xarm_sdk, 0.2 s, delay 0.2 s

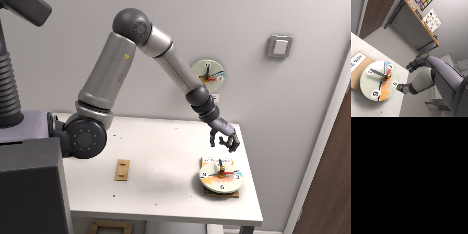R 164 -577 176, 0 0 -100, -50 -86 0, 45, tips 12 11 105, 20 68 105, 5 68 105, -9 34 55. Base. Camera -627 -185 830, 81 -23 -54, -24 -97 6
arm.set_servo_cartesian([164.2, -576.6, 175.6, -180.0, -0.1, -30.2])
arm.set_gripper_position(473)
arm.move_thumb(12.5, 10.5, 104.7)
arm.move_index(19.6, 68.1, 105.0)
arm.move_middle(5.2, 67.9, 105.2)
arm.move_ring(-8.6, 34.0, 55.1)
base.move(0.0, 0.0, 0.0)

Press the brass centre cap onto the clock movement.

arm.set_servo_cartesian([162.9, -569.9, 192.9, -179.9, 0.0, -30.2])
arm.set_gripper_position(472)
arm.move_thumb(12.6, 10.2, 104.8)
arm.move_index(20.4, 68.4, 105.0)
arm.move_middle(5.2, 67.6, 105.1)
arm.move_ring(-8.6, 34.0, 55.2)
